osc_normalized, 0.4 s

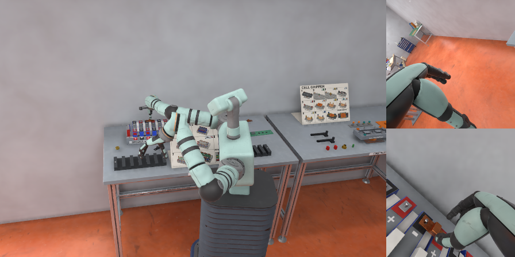R 563 -592 135, 0 -4 -100, 19 -98 4, 18, tips 13 17 104, 13 61 106, 5 36 61. L 400 300 456, 0 0 -100, -100 0 0, 81, tips 13 10 103, 18 -89 104, 3 -90 105. Base. Camera 219 1422 1287, 2 -85 -52, -100 -4 4

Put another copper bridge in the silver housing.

[-0.510, -0.197, 0.097, 0.009, 0.004, 0.027, 0.55, 0.000, 0.000, 0.000, 0.000, 0.000, 0.000, 0.000, 0.000, 0.000, -0.003, 0.003, 0.000, 0.000, 0.000, 0.000, -1.00, 0.000, 0.000, 0.000, 0.000, 0.000, 0.000, 0.000, 0.000, 0.000, 0.000, 0.000, 0.000]
